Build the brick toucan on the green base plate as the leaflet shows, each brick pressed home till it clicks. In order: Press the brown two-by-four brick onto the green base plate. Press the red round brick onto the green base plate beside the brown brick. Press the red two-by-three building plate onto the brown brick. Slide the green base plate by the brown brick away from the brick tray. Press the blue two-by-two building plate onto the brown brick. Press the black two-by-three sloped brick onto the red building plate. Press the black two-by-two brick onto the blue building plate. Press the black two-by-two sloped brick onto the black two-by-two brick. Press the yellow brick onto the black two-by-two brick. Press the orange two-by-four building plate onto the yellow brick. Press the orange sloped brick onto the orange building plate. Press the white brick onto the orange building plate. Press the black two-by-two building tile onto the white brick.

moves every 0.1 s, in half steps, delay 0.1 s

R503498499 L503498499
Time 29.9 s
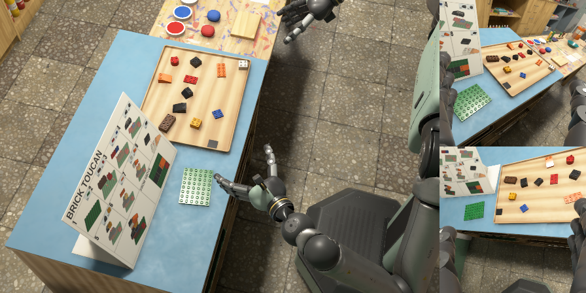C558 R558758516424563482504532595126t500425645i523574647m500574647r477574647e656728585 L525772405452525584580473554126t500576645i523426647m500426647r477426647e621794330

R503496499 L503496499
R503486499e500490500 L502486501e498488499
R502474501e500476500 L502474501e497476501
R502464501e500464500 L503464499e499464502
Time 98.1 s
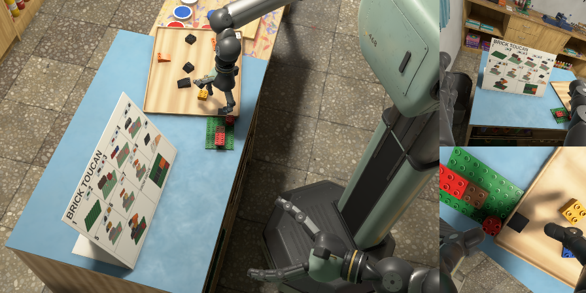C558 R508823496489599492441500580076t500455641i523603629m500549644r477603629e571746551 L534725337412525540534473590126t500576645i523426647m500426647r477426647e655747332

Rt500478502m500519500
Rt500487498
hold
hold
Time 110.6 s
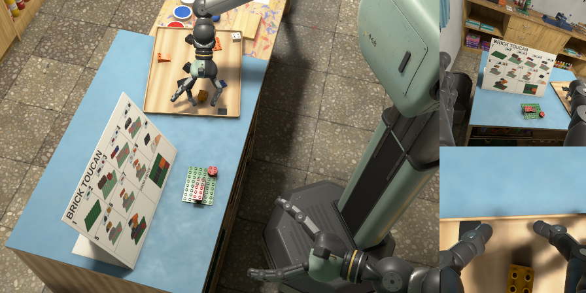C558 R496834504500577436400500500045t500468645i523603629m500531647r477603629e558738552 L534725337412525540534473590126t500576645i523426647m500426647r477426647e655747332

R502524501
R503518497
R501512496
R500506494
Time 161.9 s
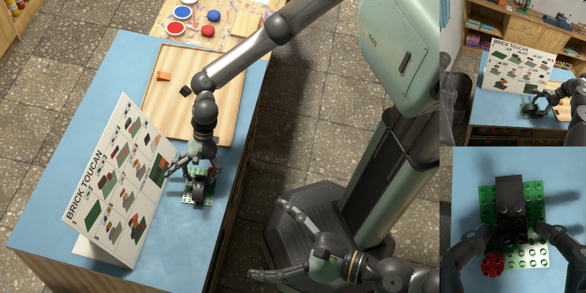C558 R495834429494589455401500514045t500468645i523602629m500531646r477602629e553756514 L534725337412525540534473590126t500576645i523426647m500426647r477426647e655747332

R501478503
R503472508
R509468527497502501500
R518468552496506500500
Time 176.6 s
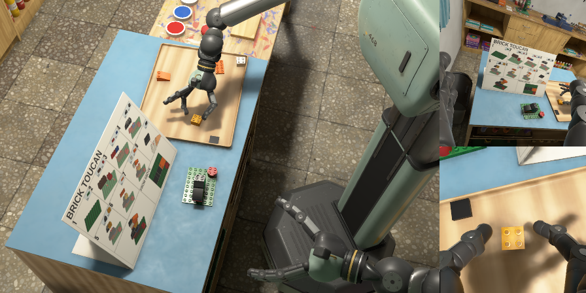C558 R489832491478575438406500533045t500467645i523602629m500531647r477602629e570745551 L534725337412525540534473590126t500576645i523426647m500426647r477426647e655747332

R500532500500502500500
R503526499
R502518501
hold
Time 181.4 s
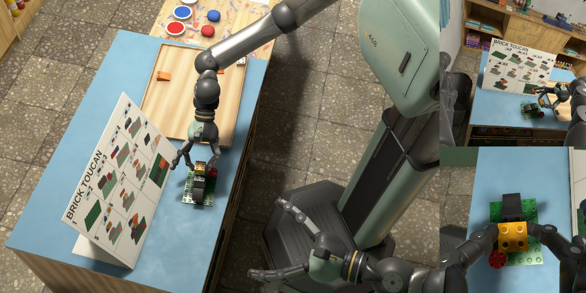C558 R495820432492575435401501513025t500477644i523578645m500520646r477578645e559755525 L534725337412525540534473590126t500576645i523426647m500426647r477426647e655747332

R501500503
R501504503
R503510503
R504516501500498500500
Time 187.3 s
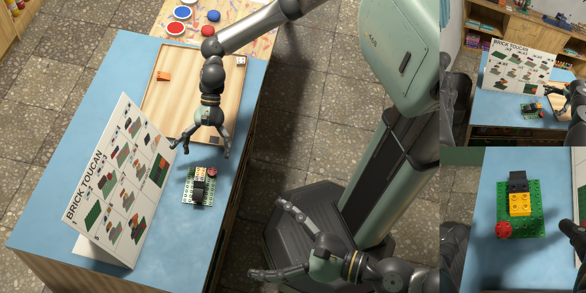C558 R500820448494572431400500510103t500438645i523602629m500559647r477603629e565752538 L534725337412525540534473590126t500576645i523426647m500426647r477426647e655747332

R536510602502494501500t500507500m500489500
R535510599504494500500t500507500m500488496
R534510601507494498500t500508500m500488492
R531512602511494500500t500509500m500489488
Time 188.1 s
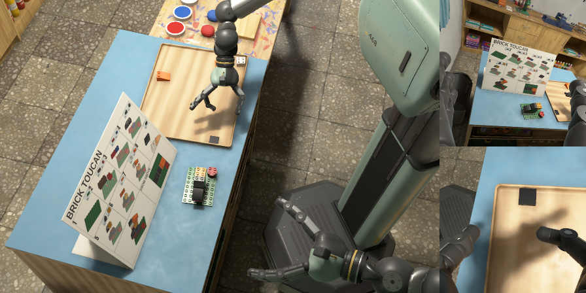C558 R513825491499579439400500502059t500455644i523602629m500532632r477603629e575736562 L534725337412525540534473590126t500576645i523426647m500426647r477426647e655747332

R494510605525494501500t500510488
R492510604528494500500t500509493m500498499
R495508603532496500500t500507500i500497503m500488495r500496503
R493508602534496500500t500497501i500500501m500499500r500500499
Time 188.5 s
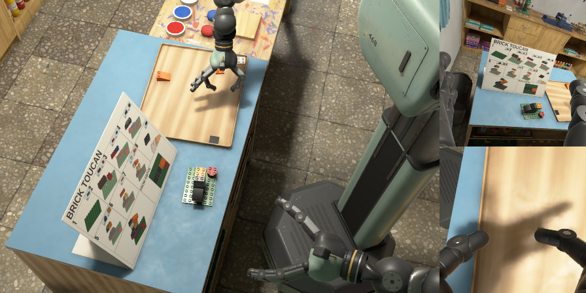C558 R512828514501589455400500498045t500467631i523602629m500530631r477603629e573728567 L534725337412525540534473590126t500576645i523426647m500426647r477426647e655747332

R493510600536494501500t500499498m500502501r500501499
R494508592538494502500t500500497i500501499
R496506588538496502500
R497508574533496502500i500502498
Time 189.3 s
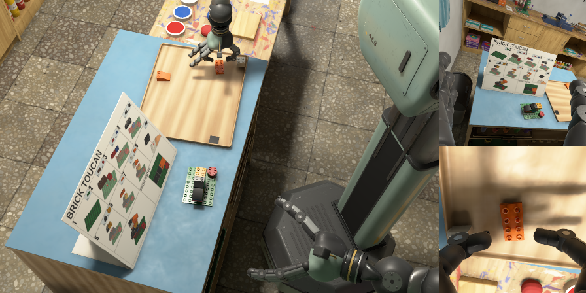C558 R509833550500600498400500492042t500469629i523601631m500529631r477603629e568721570 L534725337412525540534473590126t500576645i523426647m500426647r477426647e655747332

R501502503
hold
hold
hold
hold
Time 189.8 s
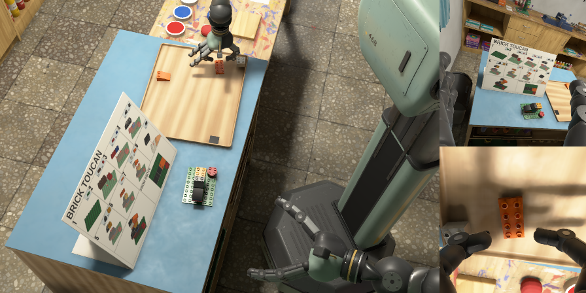C558 R509834552500600500400500492042t500469629i523601631m500529631r477603629e568722569 L534725337412525540534473590126t500576645i523426647m500426647r477426647e655747332

R503508499
R501520496
R501532496
R503536499502498501500
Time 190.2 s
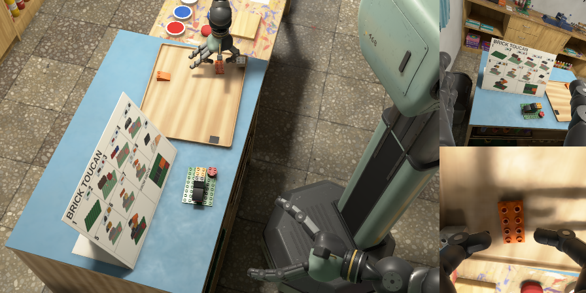C558 R509837551500600500400500492042t500469629i523601631m500529631r477603629e568723568 L534725337412525540534473590126t500576645i523426647m500426647r477426647e655747332

R503532499
R503526499
R501518498
R502510501
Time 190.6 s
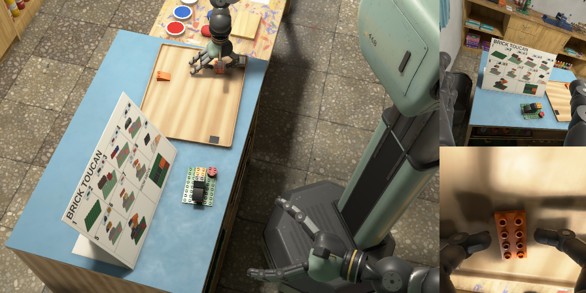C558 R509844551500600500400500491042t500469629i523601631m500529631r477603629e568728565 L534725337412525540534473590126t500576645i523426647m500426647r477426647e655747332

R502504501
hold
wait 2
Rt500505500i500502498m500496500
Rt500506500m500495500
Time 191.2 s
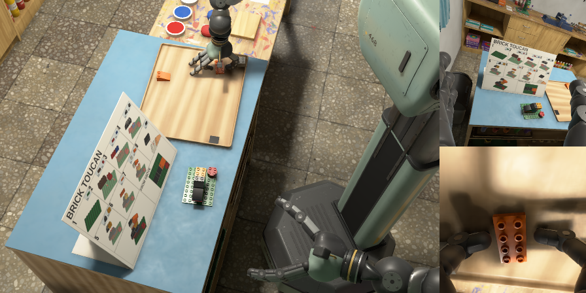C558 R509845551500600500400500491042t500469629i523601631m500529631r477603629e568729564 L534725337412525540534473590126t500576645i523426647m500426647r477426647e655747332

Rm500495500
Rt500504500m500495500
Rm500495500
Rt500502500m500495500
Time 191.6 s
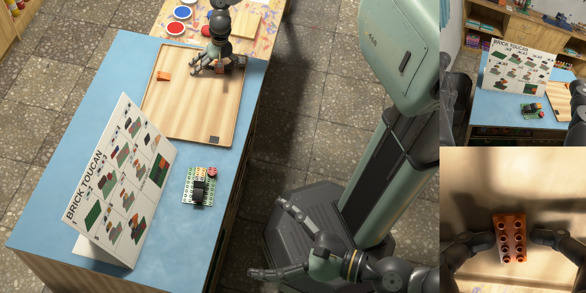C558 R509845551500600500400500491032t500474629i523600632m500524631r477603629e568729564 L534725337412525540534473590126t500576645i523426647m500426647r477426647e655747332

Rt500503500m500495500
R503500499t500501500m500499500
Rt500500499i500502498m500497499r500498501
Rt500502498i500499501m500495497r500494505
R503498499i500496503r500494505
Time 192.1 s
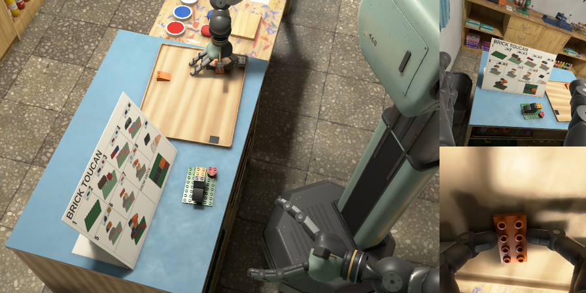C558 R509845551500600500400500491027t500475629i523600632m500520631r477601630e568729564 L534725337412525540534473590126t500576645i523426647m500426647r477426647e655747332

R502496501t500503499i500494504m500494498r500494505
R502494501i500494505m500495499r500494505
R502494501t500503499i500494505r500493505
R503492499t500504499i500493505r500493504
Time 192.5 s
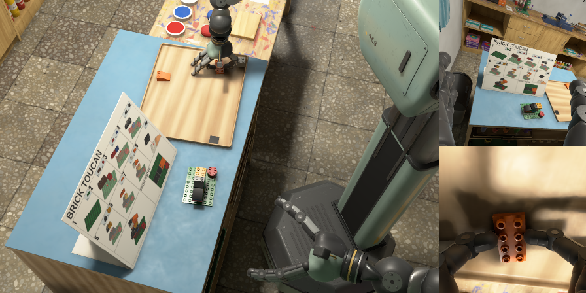C558 R509845551500600500400500491025t500476629i523595635m500519630r477595635e568729565 L534725337412525540534473590126t500576645i523426647m500426647r477426647e655747332

R503488499i500496503m500495498r500493504
R502482501r500493504
R502476501
R500468500m500494498r500496503
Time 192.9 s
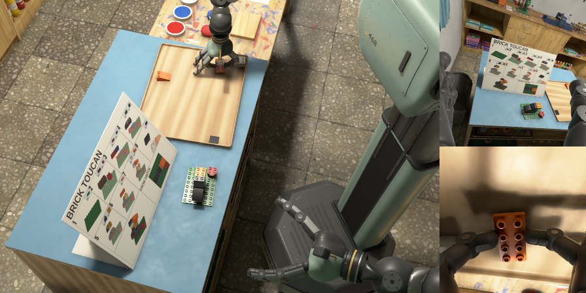C558 R509842551500600500400500491025t500476629i523589640m500519630r477587640e568728566 L534725337412525540534473590126t500576645i523426647m500426647r477426647e655747332

R503460499r500496502
R503464499
hold
hold
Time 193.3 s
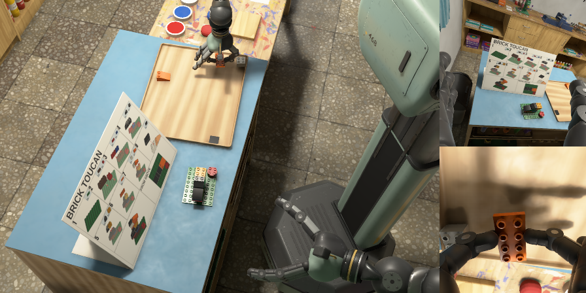C558 R509835551500600500400500491025t500476629i523590639m500519631r477582643e568723569 L534725337412525540534473590126t500576645i523426647m500426647r477426647e655747332

R500498500
hold
R502496494496500500500
R500496483487502499500t500503499i500502499m500495498r500502499
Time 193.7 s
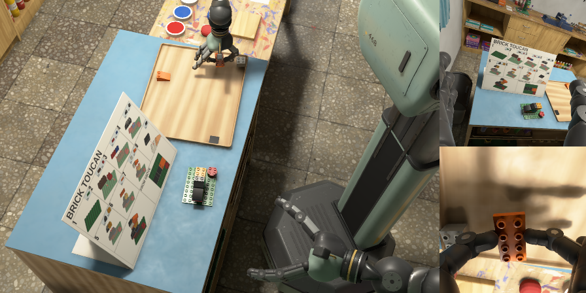C558 R509835551500600500400500491025t500476629i523590639m500519631r477582643e568722569 L534725337412525540534473590126t500576645i523426647m500426647r477426647e655747332

R498494467479502498500i500502498r500503499
R495492453471502497500i500503498m500496498r500504498
R494492444467502498500i500502499r500503498
R494492433464504499500i500499500r500503499
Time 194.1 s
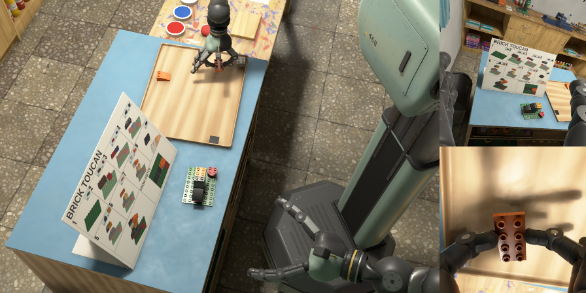C558 R508834542501598483400500492025t500476629i523593637m500519631r477585641e568724568 L534725337412525540534473590126t500576645i523426647m500426647r477426647e655747332

R493490424462504498500i500501499r500503499
R490488415462504498500i500501499r500502499
R489488406464506499500i500498501r500501499
R489488401468506500500i500497502
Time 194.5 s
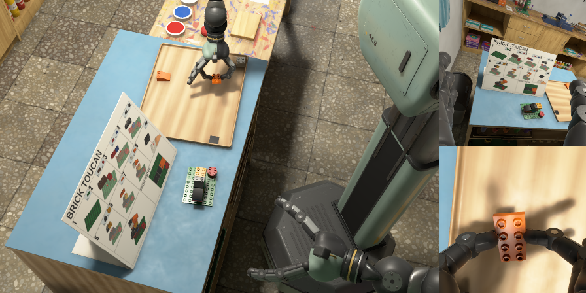C558 R506832525502590456400500495025t500476629i523593637m500519631r477588640e567729565 L534725337412525540534473590126t500576645i523426647m500426647r477426647e655747332

R489488395472506500500
R490486393478506500500
R489486395485506501500
R489486395491506501500
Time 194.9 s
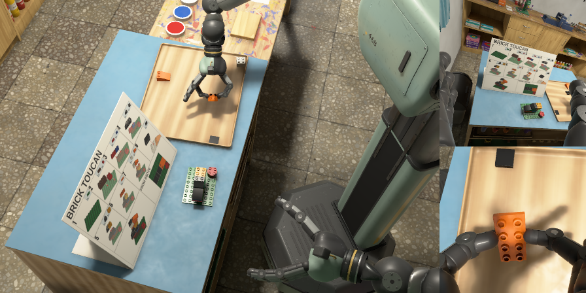C558 R503829502500580441400500500025t500476629i523590639m500519631r477589639e567736559 L534725337412525540534473590126t500576645i523426647m500426647r477426647e655747332

R489486391499506502500
R489486391506506502500
R489484391513506501500
R488484392520504499500
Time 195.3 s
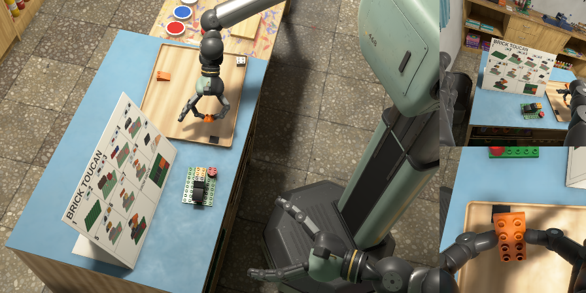C558 R500826478497581441400499505025t500476629i523590639m500519631r477589639e566744551 L534725337412525540534473590126t500576645i523426647m500426647r477426647e655747332

R489484391526504499500
R490484393532506500500
R489484399537506499500
R490484408537504497500e420502390
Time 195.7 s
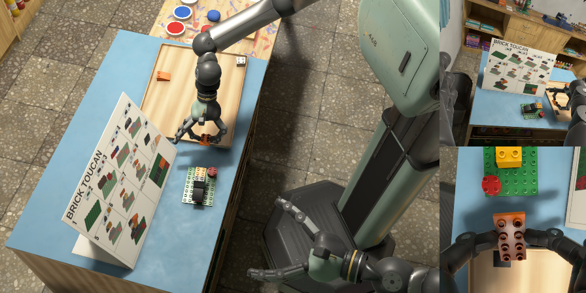C558 R498824455495591459400499508025t500476629i523590639m500519631r477589639e557750536 L534725337412525540534473590126t500576645i523426647m500426647r477426647e655747332

R491486413538504495500e410482384
R491490424537504497500e409464381
R493492435536502497500e419456381
R495498451529502496500e439458393
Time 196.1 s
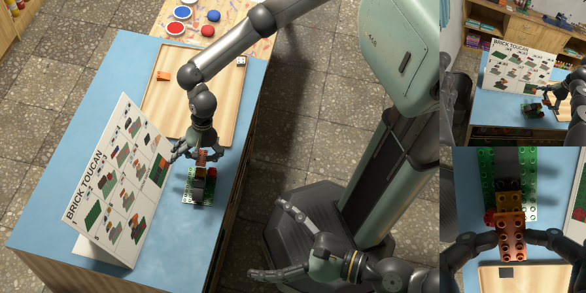C558 R495822437497599486401498511024t500476629i523590639m500518631r477589639e540747512 L534725337412525540534473590126t500576645i523426647m500426647r477426647e655747332

R498504467520502499500e463468419
R499512480513502501500
R500514494
hold
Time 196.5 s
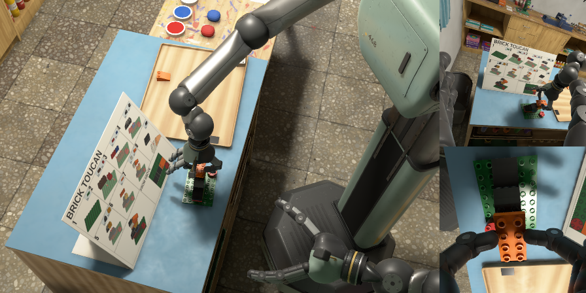C558 R494824431498600500401498512024t500476629i523590639m500518631r477589639e531740495 L534725337412525540534473590126t500576645i523426647m500426647r477426647e655747332

hold
hold
hold
R504506500499500497500t500504499i500499501m500494498r500499500
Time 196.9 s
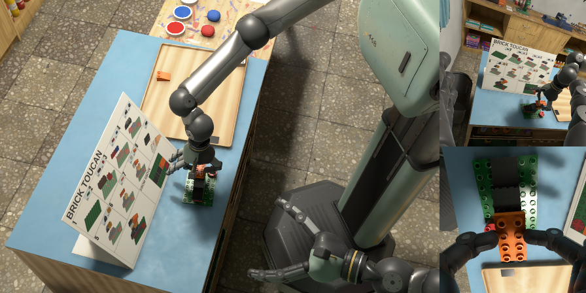C558 R494824431498600500401498512024t500476629i523590639m500518631r477589639e531740494 L534725337412525540534473590126t500576645i523426647m500426647r477426647e655747332

R505514498i500497501r500497502
R504512500t500504498i500497502r500496502
R503506503r500496503
R501504503500500500500i500496502r500496502
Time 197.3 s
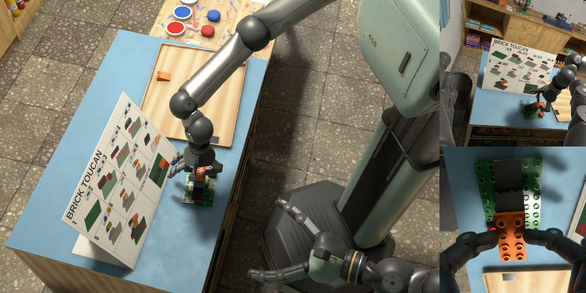C558 R495827430499600499401499512024t500476630i523587640m500518631r477586641e532741493 L534725337412525540534473590126t500576645i523426647m500426647r477426647e655747332

R501506503i500497501
hold
Ri500498501
hold
hold
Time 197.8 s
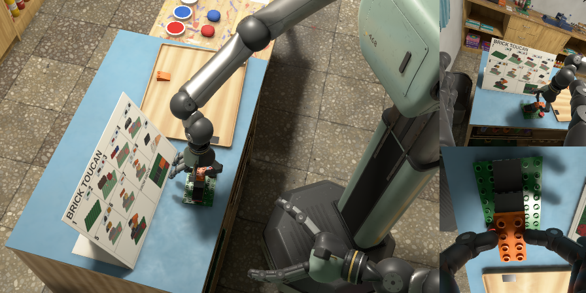C558 R495827430499600500401499512024t500476629i523583643m500518630r477583642e532741493 L534725337412525540534473590126t500576645i523426647m500426647r477426647e655747332

R501500503i500502499r500502499
R501496503i500505497r500505497
Ri500507496r500507497
R500496504i500506496r500506497
R500500506i500505497r500504498
R500504504
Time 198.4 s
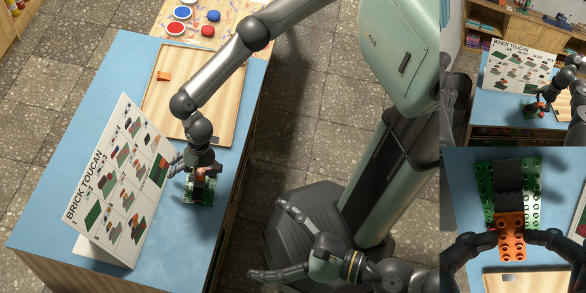C558 R495827430499600500401499512024t500476629i523588639m500518631r477590639e532741493 L534725337412525540534473590126t500576645i523426647m500426647r477426647e655747332

R503508503
R503512503
R503516503i500501500r500501499
R503520503
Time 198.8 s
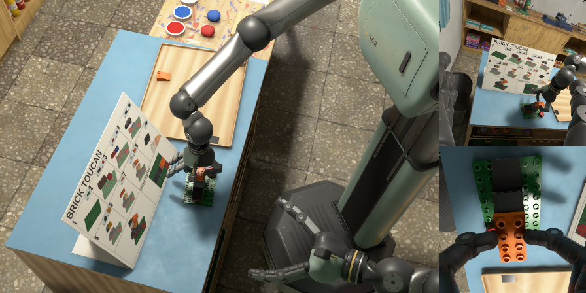C558 R495828430499600499401499512024t500476629i523591638m500518630r477591639e532741493 L534725337412525540534473590126t500576645i523426647m500426647r477426647e655747332

hold
Ri500501499r500501499
R503508503
R503504503
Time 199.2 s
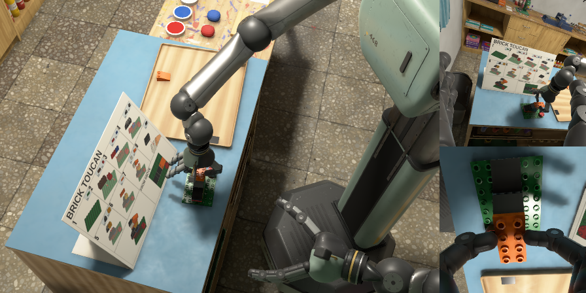C558 R495829430499600499401499512025t500476628i523593637m500518629r477592638e532741493 L534725337412525540534473590126t500576645i523426647m500426647r477426647e655747332

R503502503i500499500
hold
hold
R504506501
R502510501
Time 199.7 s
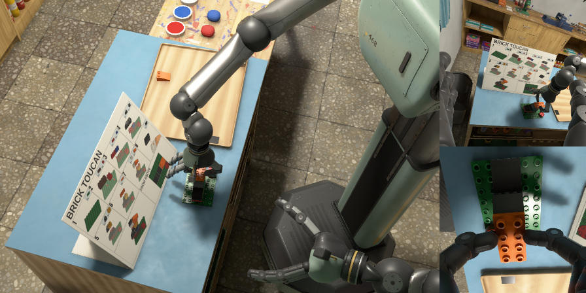C558 R495829430499600500401499512024t500476629i523592637m500518629r477592637e532741493 L534725337412525540534473590126t500576645i523426647m500426647r477426647e655747332

R502518501
R503524499
R503526499
R502522501
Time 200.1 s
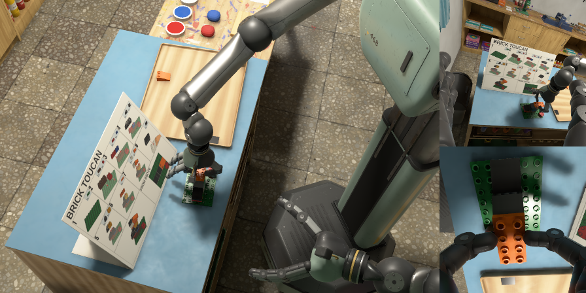C558 R494829430499600499401499512025t500475627i523592637m500518627r477592637e532741492 L535725337412525540534473590126t500576645i523426647m500426647r477426647e655747332

R504512501
R504500501
R504500501
hold
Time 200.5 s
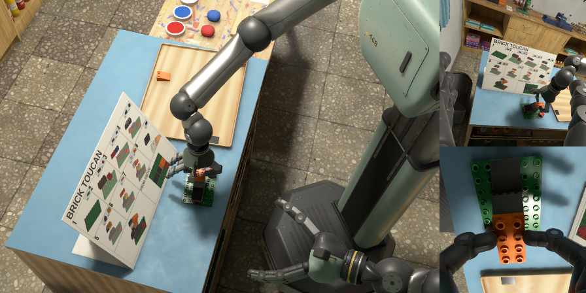C558 R494829430499600499401499512025t500475628i523592637m500518629r477592637e532741492 L534726337412525540534473590126t500576645i523426647m500426647r477426647e655747332

R505502504
hold
Rt500504499m500495499
R503502503t500501500m500498500
R503498503t500499500m500500499
